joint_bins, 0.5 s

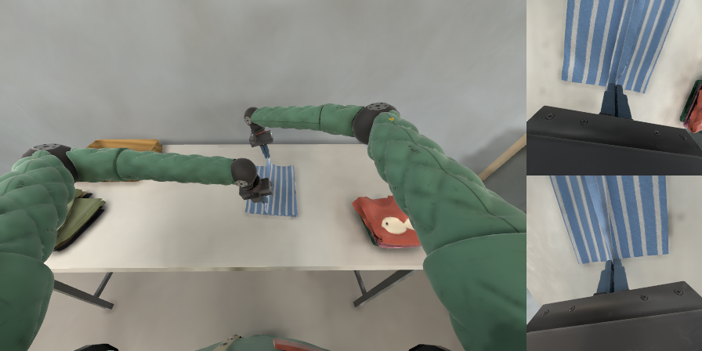R joints 90 12 -105 66 93 -98 -122, 898 -18 883, -19 -32 -93, 4 94 -34, 3. L joints 80 40 -97 128 61 -66 94, 599 -3 882, 23 -33 -91, -3 -94 33, 2. Torso joints 666. Base. Head 0 42. Camera 149 3 1431, 73 0 -68, 0 -100 0

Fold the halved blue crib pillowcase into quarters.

122 111 122 110 123 125 128 12 118 144 125 128 119 149 118 0 128 128 128 128 128 128
